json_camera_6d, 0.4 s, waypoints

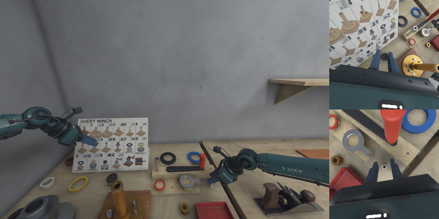R 227 333 534, -41 71 58, 61 -26 75, 33. L -317 148 492, 47 57 67, 70 22 -68, 21. Base. Head -18 19. Camera 541, 0 -94 -33
{"right": {"position": [0.227, 0.333, 0.534], "rotation": [-0.680, -0.656, 0.327, 0.610, -0.260, 0.748], "gripper": 0.033}, "left": {"position": [-0.317, 0.148, 0.492], "rotation": [0.541, -0.788, 0.294, 0.697, 0.224, -0.682], "gripper": 0.021}, "base": [0.000, 0.000, 0.000], "head": [-0.306, 0.340]}

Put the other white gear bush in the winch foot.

{"right": {"position": [0.229, 0.361, 0.537], "rotation": [-0.680, -0.656, 0.326, 0.610, -0.260, 0.748], "gripper": 0.033}, "left": {"position": [-0.317, 0.149, 0.491], "rotation": [0.549, -0.785, 0.286, 0.688, 0.229, -0.689], "gripper": 0.021}, "base": [-0.001, 0.000, 0.000], "head": [-0.306, 0.340]}
